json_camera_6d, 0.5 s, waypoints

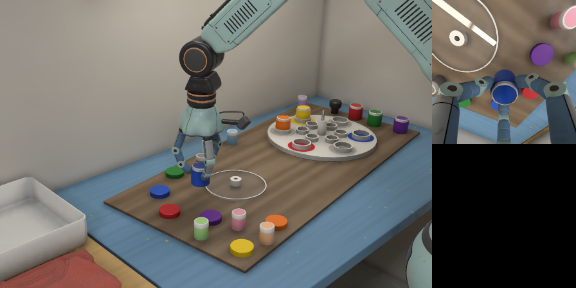R -33 53 1205, -2 91 41, -63 30 -71, 36, tips 0 -25 146, 24 13 146, -22 12 146. Base. Camera 628, 1 -91 -41
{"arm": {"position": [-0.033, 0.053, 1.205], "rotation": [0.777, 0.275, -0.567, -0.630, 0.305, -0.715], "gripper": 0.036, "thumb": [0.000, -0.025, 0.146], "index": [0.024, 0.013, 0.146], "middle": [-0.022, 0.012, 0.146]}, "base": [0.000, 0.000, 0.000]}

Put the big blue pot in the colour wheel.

{"arm": {"position": [0.063, 0.007, 1.267], "rotation": [0.776, 0.273, -0.569, -0.630, 0.305, -0.714], "gripper": 0.020, "thumb": [0.000, -0.010, 0.139], "index": [0.002, 0.002, 0.136], "middle": [-0.002, 0.001, 0.136]}, "base": [0.000, 0.000, 0.000]}
